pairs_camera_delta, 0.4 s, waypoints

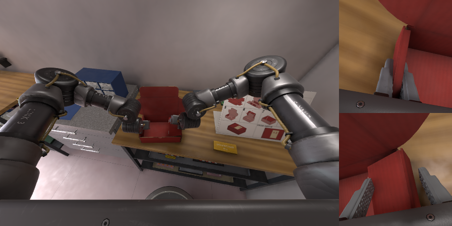R 47 50 686, -18 10 98, 98 13 17, 71. L -165 77 709, -1 12 99, 100 -1 1, 9. Base. Head 0 50. Camera 628, 0 -64 -77

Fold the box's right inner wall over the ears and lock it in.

R: position x=+1 y=+12 z=+15 rotation rx=+0.1 ry=+8.0 rz=-6.8 grip=-14 | L: position x=+0 y=+2 z=+1 rotation rx=+0.5 ry=+0.2 rz=+0.1 grip=-3 | base forward=+0 left=+0 turn_left=+0.0
